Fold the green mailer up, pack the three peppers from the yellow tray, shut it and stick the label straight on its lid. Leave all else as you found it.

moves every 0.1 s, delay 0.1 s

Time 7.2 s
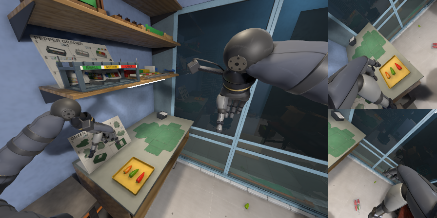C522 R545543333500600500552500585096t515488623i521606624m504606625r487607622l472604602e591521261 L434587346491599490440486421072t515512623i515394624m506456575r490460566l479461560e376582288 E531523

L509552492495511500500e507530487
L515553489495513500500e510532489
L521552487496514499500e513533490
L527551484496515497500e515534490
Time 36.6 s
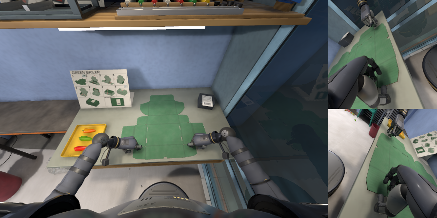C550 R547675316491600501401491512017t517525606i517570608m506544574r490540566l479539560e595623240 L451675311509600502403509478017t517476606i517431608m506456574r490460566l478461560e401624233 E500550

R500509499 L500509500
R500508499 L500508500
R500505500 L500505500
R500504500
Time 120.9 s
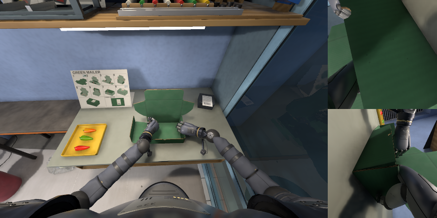C550 R528667348483574565403475503018t515529624i521563626m504562625r487564622l472566610e597622250 L473659355457541580412501452000t513459623i520447625m504447626r488453622l473451609e418631248 E500550

R503495502i500494500m500495500
R502493501i500494500m500499500
R501494500i500493500
R501496500t500505499i500496499m500497499r499499500l499500500
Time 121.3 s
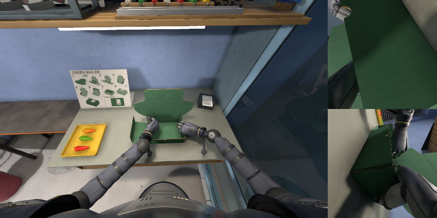C550 R528665347482572567403474502015t515528625i521557626m504560626r488564622l473566609e597621249 L473659355457542580412501452000t513459623i520447625m504447626r488453622l473451609e418631248 E500550

Rt501516496i499491496m500493498r500498499
Rt503528489i499485492m500491496r500496499l500499500
Rt503529487i499485492m501491495r500496499l500498500
Rt504529486i499484492m501490495r500496499l500497500
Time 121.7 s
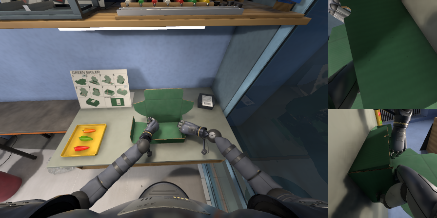C550 R529664347482571568403474502005t515535623i521553625m504557625r488562621l473566609e597621248 L473659355457542580412501452000t513459623i520447625m504447626r488453622l473451609e418631248 E500550

Rt504530485i499483491r500496499
Rr501495499l500496499
hold
hold
R500504501
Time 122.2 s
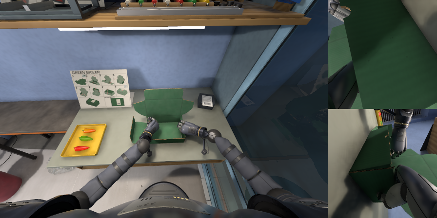C550 R529664347482571568403475501004t514536623i517553624m504557625r488561622l472566609e597621249 L473659355457541580412501452000t513459623i520447625m504447626r488453622l473451609e418631248 E500550

R500509501 Lt505468482i499521489m501511495
R500510500
R500512500t507529486r500495498
R500513501
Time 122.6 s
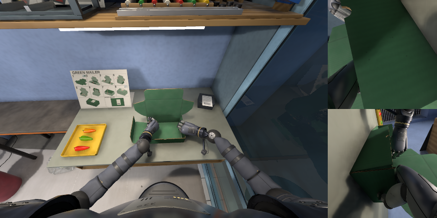C550 R529665348482571568403474501004t512536622i517553624m504557625r488561622l471566609e597622249 L473659355457541580412501452000t513459623i520447625m504447626r488453622l473451609e418631248 E500550

R500514501t507530486l502498500
hold
hold
hold
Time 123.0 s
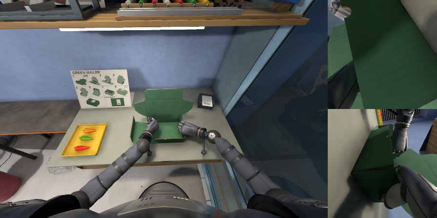C550 R529665348482570569403474501003t511537622i517554624m504557625r487561621l472567609e596622249 L473659355457541580412501452000t513459623i520447625m504447626r488453622l473451609e418631249 E500550

R500515501t507523490i503486494m500493496r500496499l501498500
R500517501t506518493i503489496m500494497r500497499l501499500
R500518501t506514495i502491497m500495498
R500519501t506511497i501492497r501497499
Rt507509498i500493498m500495499l500499500
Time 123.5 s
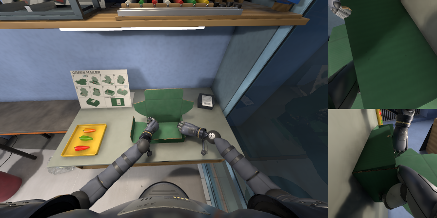C550 R529666349482570569404474502004t509537621i520554625m504558625r487562622l472567609e596622249 L473659356457541580412501452000t513459623i520447625m504447626r488453622l473451609e418631249 E500550

R500518501t507508499i500494498m500496499r500498499
Rt507508499
Rt507508498i500496498
R500517501t507507498r500499500
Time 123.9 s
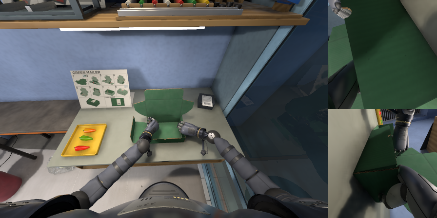C550 R529667348482572567404473502005t509535623i521553625m504557625r487562621l472567609e596622250 L473659356457541580412501452000t513459623i520447625m504447626r488453622l473451609e418631249 E500550

Rm501497499
Rl500499500
Rt507507499
hold
hold
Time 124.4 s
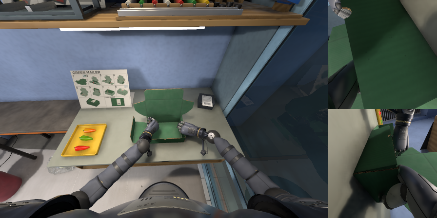C550 R529667348482572567404473503005t509535622i521553624m504557625r487562621l472567609e596622250 L473659356457541580412501452000t513459623i520447625m504447626r488453622l473451609e418631249 E500550

R501517501501499498500t503503499i500498499m500499499
R501517501501499497500t500501500i500499500m500499500r500499500
R500518501501499497500t500499500i500501500m500501500r500501500l500502500
R500518501501500497500t500498500i500503500m500503500r500503500l500503500
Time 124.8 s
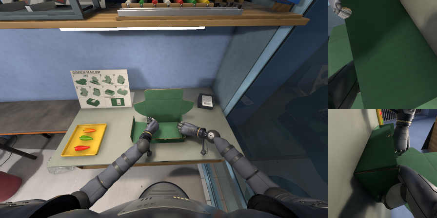C550 R529667348483573566403475503006t509534623i521554624m504557625r487562622l472567609e596622250 L473659356457541580412501452000t513459623i520447625m504447626r488453622l473451609e418631249 E500550

Rt500496500i500504500m500504500r500505500l500505500
R500518502503499498500t502494500i500509500m500508500r500506500l500505500
R500518502t504495501i500509501r500503500l500501500
Rt504498501i500508501l500498500
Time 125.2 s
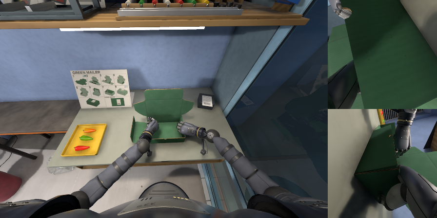C550 R529668348484574565403476503015t509530623i521558624m504562625r487567622l472572609e596622251 L473659356457541580412501452000t513459623i520447625m504447626r488453622l473451609e418631249 E500550

Rt504499501
R501518502
hold
hold
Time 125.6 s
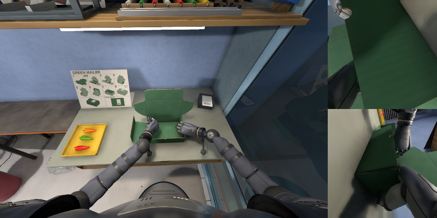C550 R529668348484575565403476503024t514527624i521566625m504566625r487568622l472570609e597622251 L473659356457541580412501452000t513459623i520447625m504447626r488453622l473451609e418631249 E500550

hold
hold
hold
R500518502
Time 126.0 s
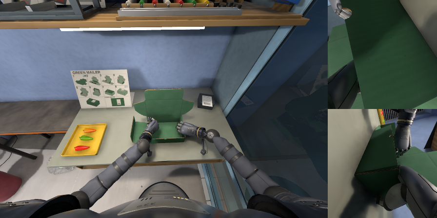C550 R529668348484575564403476503024t514527624i521566625m504566625r487568622l472570609e597622251 L473659356457541580412501452000t513459623i520447625m504447626r488453622l473451609e418631249 E500550

R501519502
hold
R501519502
hold
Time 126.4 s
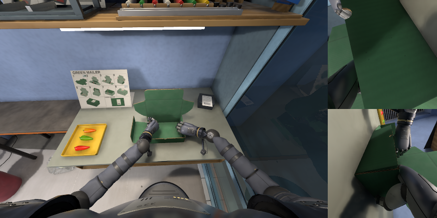C550 R529668348484575564403476504024t514527624i521566625m504566625r487568622l472570609e597622251 L473659356457541580412501452000t513459623i520447625m504447626r488453622l473451609e418631249 E500550

R501519502
hold
hold
R500511502504499493500t501504500i500495500m500495500r500495500l500494500 L500503503497501499500
R499505502504499488500 L500502502495502498500
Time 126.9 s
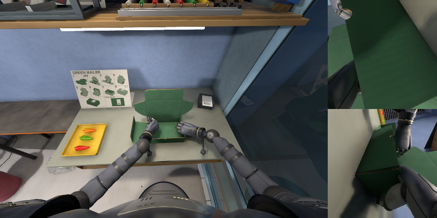C550 R529669348485575564403478504024t515527624i521566625m504566625r487568622l472570609e597621252 L473659356457542580412501452000t513459623i520447625m504447626r488453622l473451609e418631250 E500550

R497503502505498488500i500495500m500495500r500495500l500494500 L499501502494502498500
R496502501504499489500t500503500i500495500m500495500r500495500l501500500 L498501502495502498500t504475488i499516492m501508496
R497502500503500489500i500495500m500495500r500495500 Lt501491497i500506498m500503499
R498501500502500491500t500503501i500494500m500495500r500495500l500502500 L499500500t500501500i500499500m500499500r500499500l500499500
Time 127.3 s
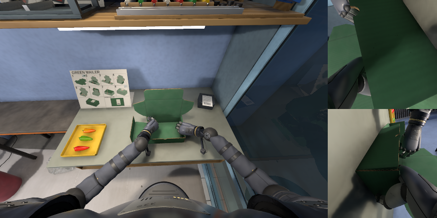C550 R528668347497575566400495502012t515532624i521559626m504559625r487561622l473564610e594622251 L473659354461548579411501455000t513459623i520447625m504447626r488453622l473451609e413629250 E500550

R499501500502500494500t500503501i500494500m500495500r500495500 L499488499t500502500i500498500m500498500r500497500l500497500
Rt500504500i500494500m500497500r500495500 L500472498t500500499i500500499m501500500r500499500l500499500
Rt500508497i500496498m500498499r501493500l500499500 L501457494t500500499i500499500m500499500r500498500l500498500
Rt502522491i499490495m500496497l500498499 L500455489t500505500i500494500m500493500r500492500l500491500
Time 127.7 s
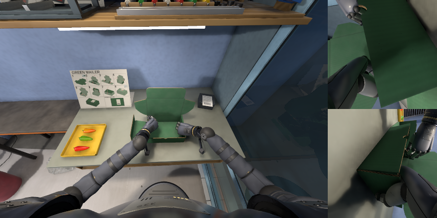C550 R528668347502574567400502502007t515533625i521554626m504555626r487555622l472565610e593623251 L472651353461548578411501455001t513461623i520446625m504445626r488451622l473449609e410627252 E500550

Rt504534483i498484491m500492495r501494498l500497499 L500471491t501515501i500485500m500488499r500481500l499481500
Rt505536481i498482491m500492495r501493497 L500490497t501518501i500483500m500484499r500478500l499479500
Rt505536482i500481491m500491496r501492496 Lt501513501i501487500m500487500
Rr501493497 Lr500491500l500492500
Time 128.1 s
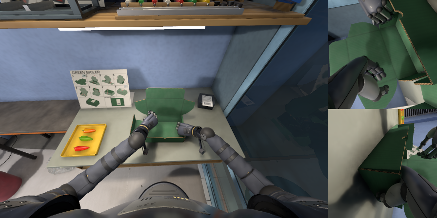C550 R529668347503574567400502502004t515535624i519554625m504554624r487553623l472563609e593623251 L472640351461548578411501455026t514474624i520432625m504433625r488434622l472432610e409627253 E500550

R500500500 Lt501503500
hold
R500500499 L500500499
L500499498
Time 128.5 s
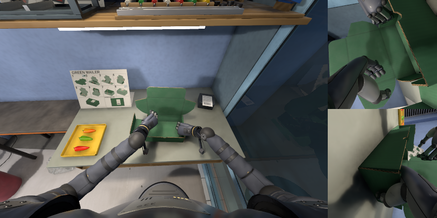C550 R528668347503574567400502502003t516535624i520554625m503554625r487553622l472562609e593623251 L472641351461548578411501455039t515481624i521426625m504426626r488425622l472424610e409627253 E500550

hold
R500500499
hold
hold
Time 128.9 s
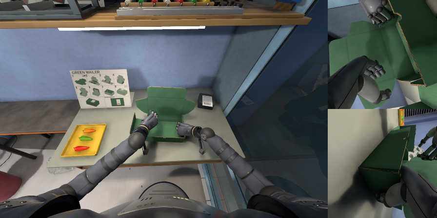C550 R528668347503574567400502502003t516535624i520554625m503554625r487553622l472562609e593623250 L472640350461548578411501455040t515481624i521426625m504426626r488425622l472424610e409627253 E500550

L494498499496504495500t500508500i500492500m500492499r500493500l500492500
Rt503535482 L488495497491508490500t500516500i500484500m500484499r500485500l500484498
R499499498500499500500 L485493496490509489500t500523500i500480500m500479500r500480500l500480495
R498499497500498499500 L485494496490509489500t500523499i500476499m500477500r500475500l500481493
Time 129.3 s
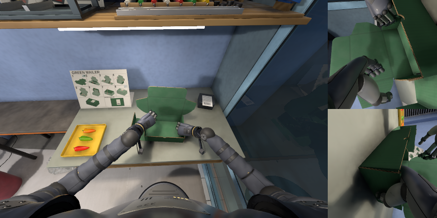C550 R528668347503574567400502501003t516535624i520554625m503554625r487553622l472562609e594623250 L469639349473560576408507463070t515496624i521411625m504410625r488410622l472408608e398620255 E500550

R499498496501498499500 L486494496490510488500t500516499m500483500
R499498496501498499500 L487494496490510488500t500508499l500494497
R499499496501497499500 L487494495490510488500
R499499496501497499500 L486494495490510488500
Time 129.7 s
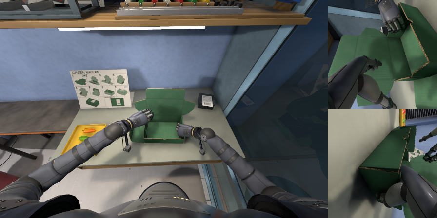C550 R528668345502574568400504498003t516535624i520554625m503554625r487553622l472562609e594623250 L465637347493571570405517473096t515512623i521394624m504394625r488393622l472396602e385610258 E500550

R499499496501498499500 L486495496489509488500
R499499496500498499500 L487495497489509489500
R500500497 L489496497491508491500
L490497498493506492500
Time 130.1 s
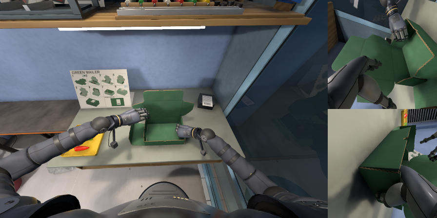C550 R528667344502573568400507495003t516535624i520554625m503554625r487553622l472562609e596622250 L460635345514580558406529483096t515512623i521394624m504393625r488393622l472396602e373591262 E500550

R500501500 L492498498494505493500
R500501500 L491498499494505493500
L490497498492506492500
L489495497491508490500
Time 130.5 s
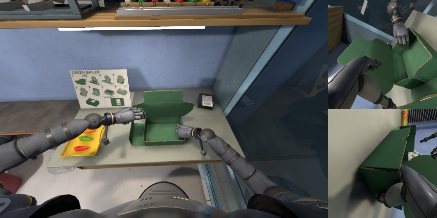C550 R528668344501573568400507495003t516535624i520554625m503554625r487553622l472562609e596622250 L455634344528584547408538488096t515512623i521394624m504393625r488393622l472396602e368582264 E500550

Rt502535482m502493496r501493496 L489495496491509488500
L488495496490510488500
L487495497490510488500
R500500500 L487495498490510488500
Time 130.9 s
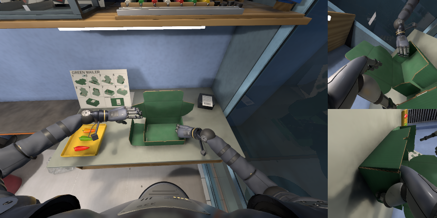C550 R528668344501573568400507495003t516535624i520554625m505554625r487552622l472562609e596622250 L452632342546583532414550493096t515512623i521394624m504393625r488393622l472396602e370586262 E500550

L487496497490509488500
L487496497490509489500
L488496497490510489500
L489497498491509490500
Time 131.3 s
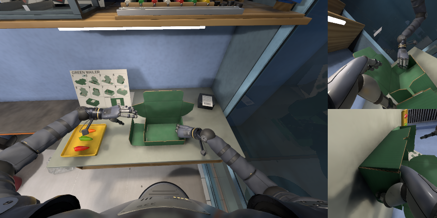C550 R528668344501573568400507495003t516535624i520554625m505554625r487552622l472562609e596622250 L446630340565575510425566497096t515512623i521394624m504393625r488393622l472396602e374591265 E500550

L494499499494505494500
L498500499
R500500499501500501500i499481491m500493497
hold
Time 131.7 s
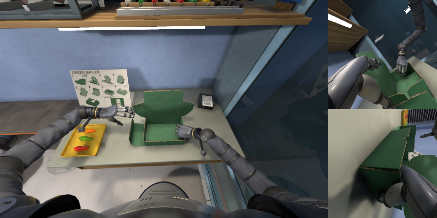C550 R528668344501573568400507495003t516535624i520554625m505554625r487552622l472562609e596622250 L444629339570572503428570496096t515512623i521394624m504393625r488393622l472396602e375593267 E500550

hold
R500500500 L500515502500501500500
L501531503
L502539503
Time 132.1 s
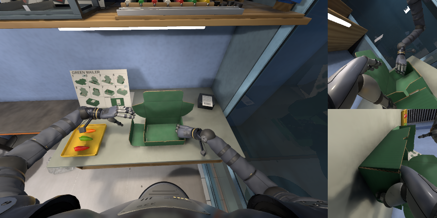C550 R528668344501573568400506495003t516535624i522554625m505554625r487553622l472562609e596622250 L444633340569572503428570497096t515512623i521394624m504393625r488393622l472396602e376594268 E500550

L502539502
L502540501
L504539502
L510536502e520513512
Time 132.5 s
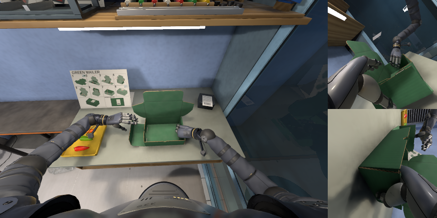C550 R528668343501573568400506495003t516535624i522554625m505554625r487553622l472562609e596622250 L445650341570572503429570497096t515512623i521394624m504393625r488393622l472396602e384602271 E500550

L516531501
L512519501
hold
hold
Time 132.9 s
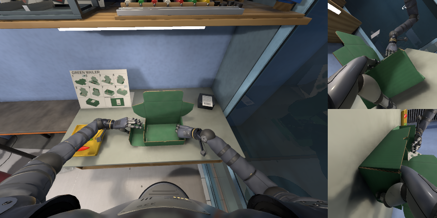C550 R527668343501573568400506495003t516535624i522554625m505554625r487553622l472562609e595622250 L450661341570572503428570497096t515512623i521394624m504393625r488393622l472396602e392607275 E500550

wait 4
L500499500
hold
hold
hold
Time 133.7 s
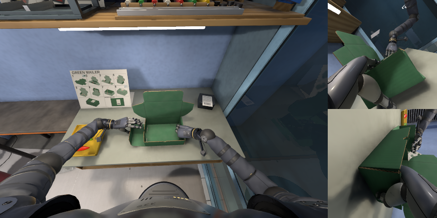C550 R528668343501573568400506495003t516535624i522554625m505554625r487553622l472562609e596622250 L450661341569572503428569497096t515512623i521394624m504393625r488393622l472396602e392607275 E500550

L505501500
L509502500
L510502500
L508500501
L506495500
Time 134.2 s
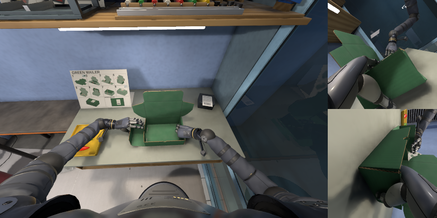C550 R528668343501573568400506495003t516535624i522554625m505554625r487553622l472562609e596622250 L453662342569572503428570497096t515512623i521394624m504393625r488393622l472396602e393608275 E500550

L504489500
L504486500
L506486500
Rt501535482m500494497r502492496 L508485500
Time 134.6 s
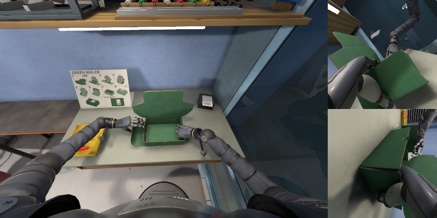C550 R528668344501573568400506495003t516535624i522554625m505554625r487553622l472562609e596622250 L455657342569572503428569497096t515513623i521394624m504393625r488393622l472396602e391607274 E500550

L509485500
L508485500500500496500
L508485500501500492500
L509485501501500490500t501498501
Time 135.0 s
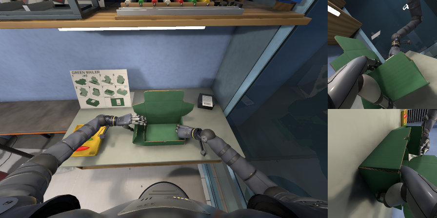C550 R528668344501573568400506495003t516535624i522554625m505554625r488552622l472562609e596622250 L458651342572570503431572497096t515514622i521394624m504393625r488393622l472396602e390607273 E500550

L509486501500500490500i500503501m500503500r500503500l500502501e509509498
L509489500500501492500t500489503i500505501r500506500l500504502e510510498
L510492500500501495500t500478505i499509503m500506501e509509498
L511496500500500497500t500468504i499513503m500507501e506506499
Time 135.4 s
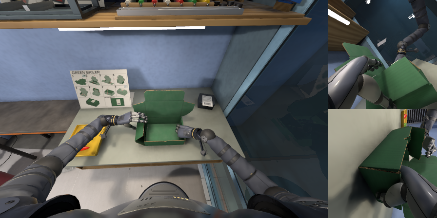C550 R528668343501573568400506495003t516535624i522554625m505554625r488552621l472562609e596622250 L462645342579561503439579498096t515512623i521397625m504396625r488396622l472398603e393610272 E500550

L511498500t501471503i499512503m500507501
L509500500t500482500i500507501m500507500r500501500l500501501
L507501500t500498500i500502500m500503500r500506500l500504502
L506503500t500509499i501497498m500500499
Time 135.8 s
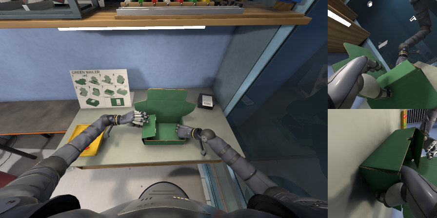C550 R528668343500573568400505495003t516535624i522554625m505554625r488551621l472562609e596622250 L466644342581559503441581498060t515482628i520411628m504404626r488399622l472400604e394611272 E500550

L504505500t500515499i501491498m500498500r500505500l500504502
L503506500500500501500i501491498m500498500
L501507500500500502500i500493498
L499507500500500502500i500494498
